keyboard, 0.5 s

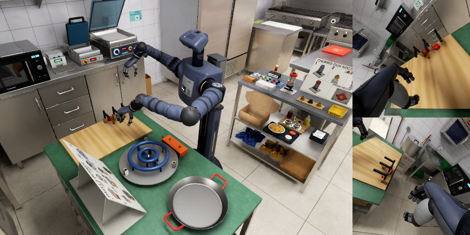R -320 722 1520, 0 100 0, -86 0 -50, 36, tips 15 22 124, 21 72 125, 4 73 126, -13 73 122, -28 75 110. L -296 819 1077, -17 98 -11, 89 11 -45, 40, tips 15 -20 124, 23 -75 126, 6 -75 125, -10 -40 66, -21 -39 59. Base. Camera 1819, 1 59 81, 100 -2 0

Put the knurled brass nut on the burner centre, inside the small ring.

R> x1 L> a86 f9 w110 k5 e9 j5 x2 thumb 0 0 -1 index 0 1 0 middle 0 1 -1
